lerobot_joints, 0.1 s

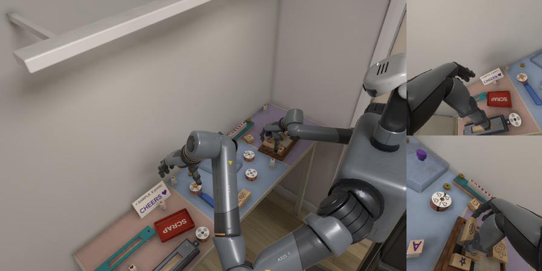R joints -12 41 -12 122 12 -68 42, 481 -340 67, 0 -2 -100, 98 -22 1, 35, tips 16 11 124, 27 81 125, 6 44 64, -13 42 57. L joints 36 56 -12 126 52 -101 45, 555 244 362, 0 0 -100, -100 0 0, 96, tips 17 13 122, 29 -106 123, 6 -107 125, -18 -107 121. Torso joints 720. Base. Camera 108 711 1077, 45 -60 -66, -84 -54 -8
{"right_j1.pos": -12.3, "right_j2.pos": 41.3, "right_j3.pos": -11.9, "right_j4.pos": 122.3, "right_j5.pos": 12.1, "right_j6.pos": -67.7, "right_j7.pos": 41.6, "right_grip.pos": 37, "right_thumb_x.pos": 16.4, "right_thumb_y.pos": 10.8, "right_thumb_z.pos": 123.8, "right_index_x.pos": 26.6, "right_index_y.pos": 80.6, "right_index_z.pos": 125.0, "right_middle_x.pos": 5.6, "right_middle_y.pos": 44.2, "right_middle_z.pos": 64.2, "right_ring_x.pos": -13.5, "right_ring_y.pos": 42.2, "right_ring_z.pos": 56.5, "left_j1.pos": 36.1, "left_j2.pos": 56.1, "left_j3.pos": -11.9, "left_j4.pos": 125.7, "left_j5.pos": 51.6, "left_j6.pos": -101.1, "left_j7.pos": 45.1, "left_grip.pos": 100, "left_thumb_x.pos": 16.8, "left_thumb_y.pos": 12.7, "left_thumb_z.pos": 122.0, "left_index_x.pos": 29.1, "left_index_y.pos": -106.0, "left_index_z.pos": 123.5, "left_middle_x.pos": 5.6, "left_middle_y.pos": -106.9, "left_middle_z.pos": 124.6, "left_ring_x.pos": -18.0, "left_ring_y.pos": -107.0, "left_ring_z.pos": 121.0, "t1.pos": 719.5, "forward.pos": 0.0, "left.pos": 0.0, "turn_left.pos": 0.0}

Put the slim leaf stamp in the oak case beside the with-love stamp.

{"right_j1.pos": -12.5, "right_j2.pos": 40.7, "right_j3.pos": -12.6, "right_j4.pos": 121.0, "right_j5.pos": 11.1, "right_j6.pos": -66.3, "right_j7.pos": 41.6, "right_grip.pos": 21, "right_thumb_x.pos": 18.7, "right_thumb_y.pos": 24.9, "right_thumb_z.pos": 122.7, "right_index_x.pos": 25.7, "right_index_y.pos": 68.1, "right_index_z.pos": 123.9, "right_middle_x.pos": 5.6, "right_middle_y.pos": 44.2, "right_middle_z.pos": 64.1, "right_ring_x.pos": -13.3, "right_ring_y.pos": 41.4, "right_ring_z.pos": 57.0, "left_j1.pos": 36.1, "left_j2.pos": 56.1, "left_j3.pos": -11.9, "left_j4.pos": 125.7, "left_j5.pos": 51.6, "left_j6.pos": -101.1, "left_j7.pos": 45.1, "left_grip.pos": 100, "left_thumb_x.pos": 16.8, "left_thumb_y.pos": 12.6, "left_thumb_z.pos": 122.0, "left_index_x.pos": 29.1, "left_index_y.pos": -106.0, "left_index_z.pos": 123.5, "left_middle_x.pos": 5.6, "left_middle_y.pos": -106.9, "left_middle_z.pos": 124.6, "left_ring_x.pos": -18.0, "left_ring_y.pos": -107.0, "left_ring_z.pos": 121.0, "t1.pos": 719.5, "forward.pos": 0.0, "left.pos": 0.0, "turn_left.pos": 0.0}
